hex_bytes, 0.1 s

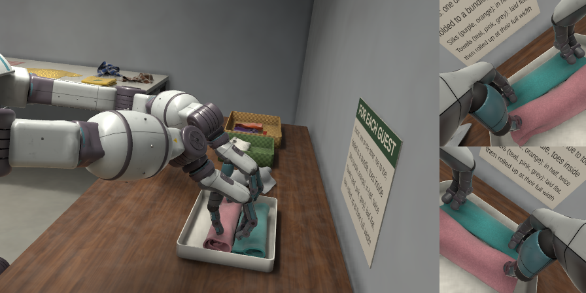R 76 545 923, 6 100 0, 99 -6 -9, 30, tips 22 33 154, 30 84 155, 6 84 155. L 107 544 1102, 5 100 -2, -97 5 23, 31, tips 21 -32 153, 30 -83 155, 6 -83 154. Base. Camera 1402, 3 33 94, 100 -9 0

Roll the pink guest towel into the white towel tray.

7FC7F87C57D280B801BE08008008008008008008008008008037FA7C5822801803BE5800800800800800800800800800800800800
